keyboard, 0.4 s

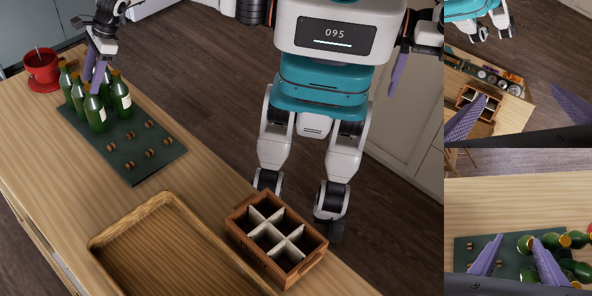R -388 904 1043, -37 91 -20, -48 0 88, 58. L 438 680 744, 0 100 0, 97 0 -24, 128. Base. Camera 1140, 0 75 66, 100 0 0

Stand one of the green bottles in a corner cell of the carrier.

R> a27 f10 w24 e1
